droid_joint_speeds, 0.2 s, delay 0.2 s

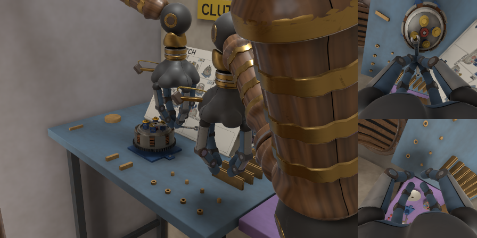R joints 26 20 -77 112 21 -115 69, 459 50 933, 0 -1 -100, 98 -18 0, 29, tips 0 -25 179, 25 0 179, 0 24 178, -25 0 179. L joints 61 82 -123 114 67 -64 -41, 543 315 934, 1 0 -100, 20 98 0, 1, tips 0 9 181, 11 -2 181, 0 -12 181, -12 1 181. Torso joints 516. Base. Camera -71 -396 1307, 62 70 -36, 75 -66 1

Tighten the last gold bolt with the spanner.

[0.00, 0.00, 0.00, 0.00, 0.00, 0.00, 0.00, 0.85, 0.000, 0.000, 0.000, 0.000, 0.000, 0.000, 0.000, 0.000, 0.000, 0.000, 0.000, 0.000, -0.07, 0.09, -0.10, 0.09, 0.00, 0.06, -0.56, 1.00, 0.000, 0.000, 0.000, 0.000, 0.000, 0.000, 0.000, 0.000, 0.000, 0.000, 0.000, 0.000, 0.000, 0.000, 0.000, 0.00]
